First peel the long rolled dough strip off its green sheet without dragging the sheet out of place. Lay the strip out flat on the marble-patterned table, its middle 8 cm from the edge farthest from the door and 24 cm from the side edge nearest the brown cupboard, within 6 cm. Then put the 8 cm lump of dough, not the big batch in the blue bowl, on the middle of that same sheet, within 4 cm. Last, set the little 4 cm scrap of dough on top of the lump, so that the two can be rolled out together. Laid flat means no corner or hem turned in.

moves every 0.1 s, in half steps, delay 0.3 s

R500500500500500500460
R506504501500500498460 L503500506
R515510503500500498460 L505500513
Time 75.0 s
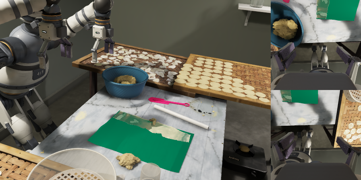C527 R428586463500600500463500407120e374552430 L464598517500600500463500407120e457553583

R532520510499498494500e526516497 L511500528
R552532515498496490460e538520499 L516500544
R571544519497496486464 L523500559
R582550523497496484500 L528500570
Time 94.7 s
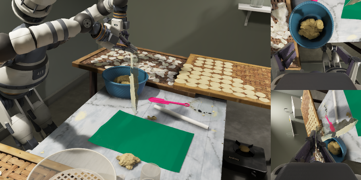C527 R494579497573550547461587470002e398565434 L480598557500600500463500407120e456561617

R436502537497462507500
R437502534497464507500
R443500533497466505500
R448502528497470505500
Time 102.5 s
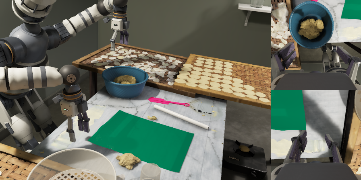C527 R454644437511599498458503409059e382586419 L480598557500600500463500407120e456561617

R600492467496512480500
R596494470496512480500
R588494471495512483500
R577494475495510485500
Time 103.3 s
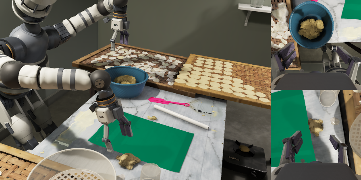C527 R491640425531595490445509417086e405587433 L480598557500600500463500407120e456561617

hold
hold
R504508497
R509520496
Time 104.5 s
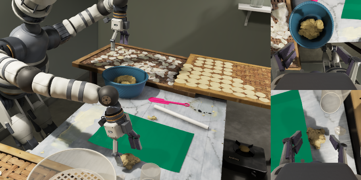C527 R499653421533594489444510418086e413594441 L480598557500600500463500407120e456561617

R502504500
R502498502500500500474
R500496500
R500498502500500500483
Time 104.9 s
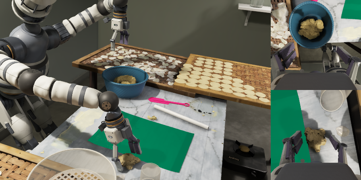C527 R499657421533594489444510417087e414597442 L480598557500600500463500407120e456561617

hold
R500500500500500500493
hold
R500500500502498500496
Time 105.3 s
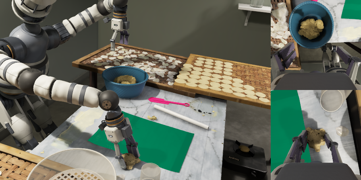C527 R499656421533594488444509418054e414597442 L480598557500600500463500407120e456561617

R500500500
R500500500500500500500
hold
R500500500500500500496
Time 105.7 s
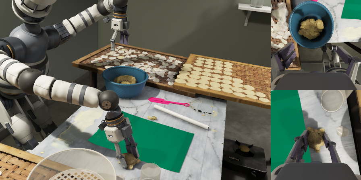C527 R499656421533594489445510417046e414597442 L480598557500600500463500407120e456561617

hold
R500498498
R500494500
R500490500
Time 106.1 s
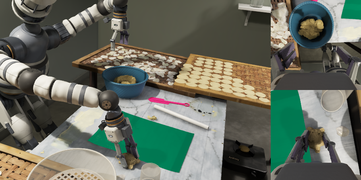C527 R499656421533594489445510417043e414597442 L480598557500600500463500407120e456561617

R500484500
R500480500
R500476500
R500476500
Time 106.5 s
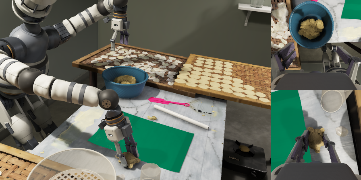C527 R499655421533594489445510417043e414596442 L480598557500600500463500407120e456561617

R500480500
R500486500
R500492500
hold
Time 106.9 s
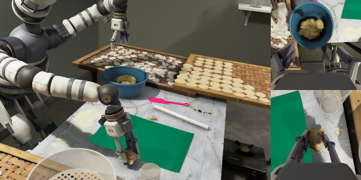C527 R499649421533594489445510417043e414593441 L480598557500600500463500407120e456561617

hold
hold
R507498513
R512496530
R520496553
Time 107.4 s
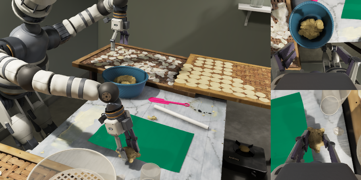C527 R499648421533594489445510417042e414593441 L480598557500600500463500407120e456561617

R528496572
R535498587
R538500593
R536502591
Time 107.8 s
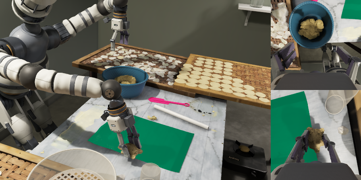C527 R501648427533594489445510417042e416592444 L480598557500600500463500407120e456561617

R535504589
R531512576
R524522561
R515528538
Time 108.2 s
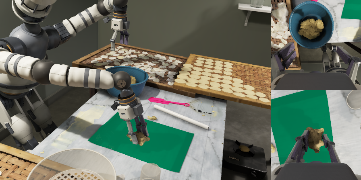C527 R510648447533594489445510417042e424593460 L480598557500600500463500407120e456561617

R510528519
R503522506
R502514502500500500523
Re498504498
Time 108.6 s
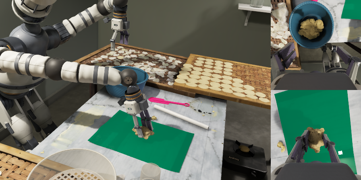C527 R514652458533594489445510417042e428596471 L480598557500600500463500407120e456561617

hold
hold
Re498498500
Re498500500
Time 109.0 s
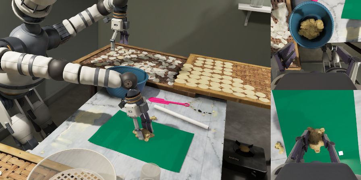C527 R515655459533594489445510417042e428598474 L480598557500600500463500407120e456561617

Re498500500
Re498498500
Re496502501
hold
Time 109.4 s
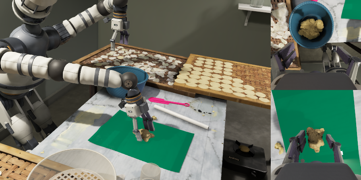C527 R515655459533594489445510417065e429598473 L480598557500600500463500407120e456562617

R500502498500502500500
hold
hold
R498494502 L505504495500500498460
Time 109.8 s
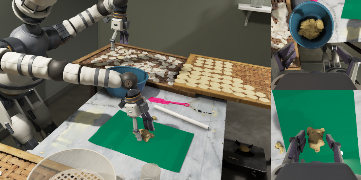C527 R515655459533594489445510417065e428598473 L480598557500600500463500407120e456561617

R496484503 L510510486500502498460
R490470500 L518518474499502496460
R479458496 L526526465499502494500
R461448487501500504500 L536538452496504491460
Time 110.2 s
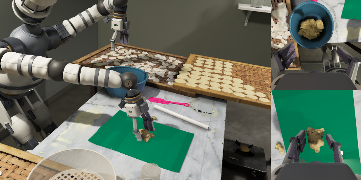C527 R515655459533594489444510418065e428598473 L481599557501600500463500407120e456561616

R443446478501500506500 L544546441496506489460
R426452463502500510500 L550550433495506487462
R415460451502500512500 L552552429495506485500
R410466444503502514500 L553556427495506483500e524522445
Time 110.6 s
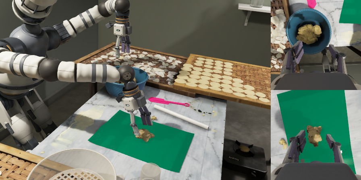C527 R510647458533594488444509418065e424592459 L486604550504600499461501408080e459562611

R408468444503502516500 L555556426495506485500e523526441
R410470444503502516500 L553554427495506485500e519526439
R412472443503502516500 L554556429495506485500e515530440
R419472446503502514500 L553556427495508483500e514536436
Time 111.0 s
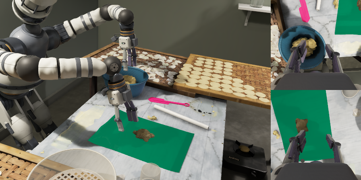C527 R494638449527595488443506418065e412584441 L496615535513599497457502410048e463565599

R428474455502502512500 L555556426495508483500
R449482469502502510500 L555554426495506483500
R468490480 L554554429495506485500
R486496490 L552552431495506485500
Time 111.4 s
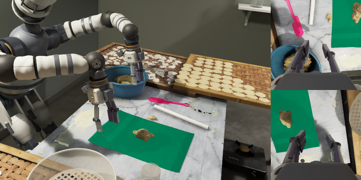C527 R474631437518598490442502419065e396580427 L509628518523597493452505412042e467574582

R495498497501500504500 L549548436495506485500
L540540444495504487500
R500500500 L534532455496504489500
L525520469
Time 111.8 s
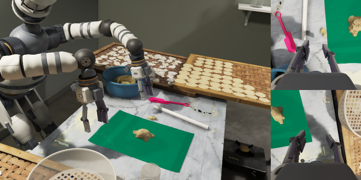C527 R468629433515598490441501419065e393579426 L518638505530595490449507414042e466580570

L515514481497502494500
L506506491
hold
L502498500500500498500
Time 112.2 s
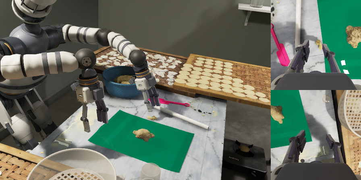C527 R468629433514599490441500419065e394579426 L525645496536593487447508415042e463588557

hold
hold
L500500500
L500500500500500500465
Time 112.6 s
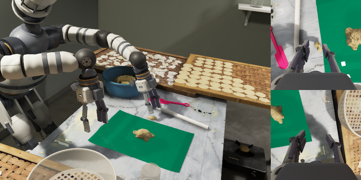C527 R468629433514599490441500419065e394579426 L526646495537592486447509416042e463588556

L502502498502506498500
L505504495504512497500
L509506492505522495500
L513508491506528491500
L513510491506532489500
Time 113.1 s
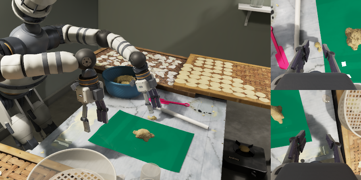C527 R468629433514599490441500419065e394579426 L526646495538592486446509416042e463588556

L513510491506534491500
L512510490508534490500
L514508489508534490500
L514508489508534490500
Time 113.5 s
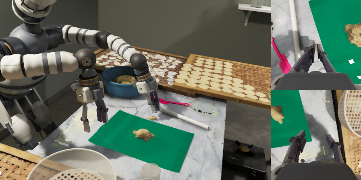C527 R468629433514599490441500419065e394579426 L528648493540590482430517431004e463591555

L513510491506532491500
L510518490504526491500
L509522494503518493500
L504526497502510498500
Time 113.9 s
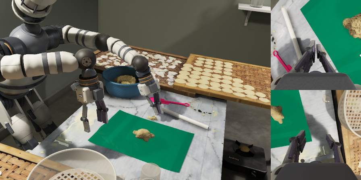C527 R468629433514599490441500419065e394579426 L531649491541589478418525448004e462593553

L502522500
L496518503502500502500
L491510504505500503500
L483502509506500509500
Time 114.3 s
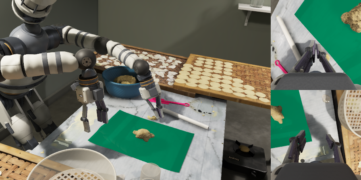C527 R468629433514599490441500419065e394579426 L532654490541588474412529461004e461597552

L480500512506500511500
L482500512506500511500
L485502509
L493500505503500504500
